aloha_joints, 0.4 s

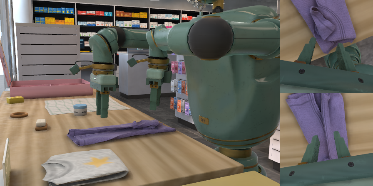R joints 107 9 -99 80 123 -98 99, 545 -2 74, 4 0 -100, 4 -100 0, 32. L joints 101 22 -89 124 119 -104 97, 374 24 93, 2 -10 -99, -62 -78 7, 44. Torso joints 224. Base. Camera 781 823 267, -40 -90 -15, -92 40 1
[1.771, 0.390, -1.545, 2.173, 2.084, -1.816, 1.689, 0.40, 1.870, 0.160, -1.727, 1.405, 2.145, -1.709, 1.723, 0.29, 0.224, 0.000, 0.000, 0.000]

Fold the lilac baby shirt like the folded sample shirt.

[1.816, 0.309, -1.633, 2.142, 2.070, -1.766, 2.019, 0.40, 1.855, 0.178, -1.744, 1.487, 2.113, -1.675, 1.776, 0.29, 0.224, 0.000, 0.000, 0.000]
